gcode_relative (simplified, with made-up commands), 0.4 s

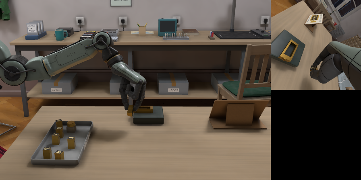R 777 8 92, -7 -27 -96, 97 -26 0, 4, tips 20 38 148, 22 69 150, 8 54 76, -14 51 67. Base. Camera 825 -1101 550, -3 94 -33, 100 3 -1

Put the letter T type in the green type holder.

G91 G1 X12.2 Y18.4 Z2.6 A15.2 B-3.9 C3.2 S0.0
M100 (ring) -0.3 1.2 -0.2
